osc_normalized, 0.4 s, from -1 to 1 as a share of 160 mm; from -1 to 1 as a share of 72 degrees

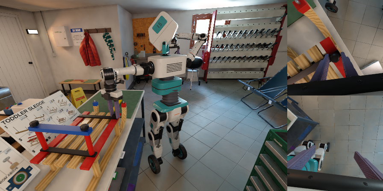R 321 -300 367, 0 0 -100, 0 -100 0, 128. L -244 601 175, 0 0 -100, -87 -50 0, 38. Base. Camera -947 746 602, 82 -41 -40, -46 -89 -4

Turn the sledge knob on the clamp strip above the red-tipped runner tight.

[0.000, 0.000, 0.000, 0.000, 0.000, 0.000, -1.00, -0.001, -0.001, 0.006, 0.000, -0.001, 0.374, 0.66, 0.000, 0.000, 0.000]
